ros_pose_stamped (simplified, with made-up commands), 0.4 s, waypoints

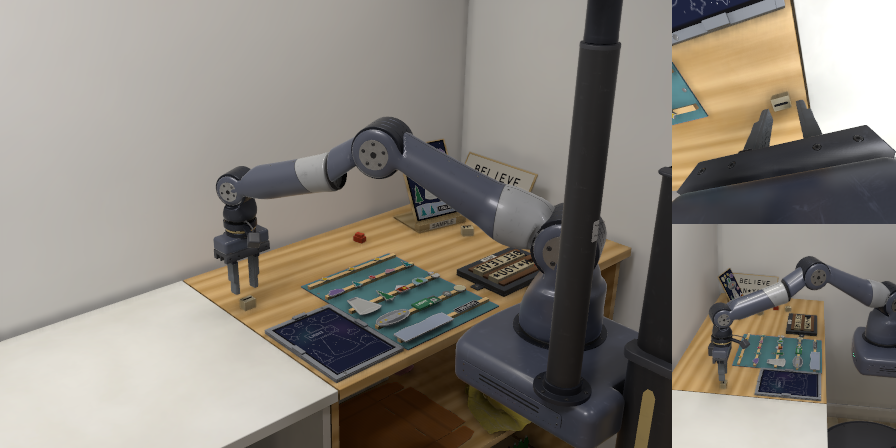R 645 300 57, -1 0 -100, -5 100 0, 37. Base. Camera -676 1090 844, 72 -57 -39, -62 -78 -1
pose: {position: {x: 0.6454, y: 0.3000, z: 0.0567}, orientation: {x: 0.027, y: -1.000, z: -0.001, w: 0.004}}
gripper: {position: 0.0370}
base: {forward: 0.0000, left: 0.0000, turn_left: 0.000}

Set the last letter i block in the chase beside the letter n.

pose: {position: {x: 0.6447, y: 0.2965, z: 0.0459}, orientation: {x: 0.024, y: -1.000, z: 0.000, w: 0.004}}
base: {forward: 0.0000, left: 0.0002, turn_left: 0.000}
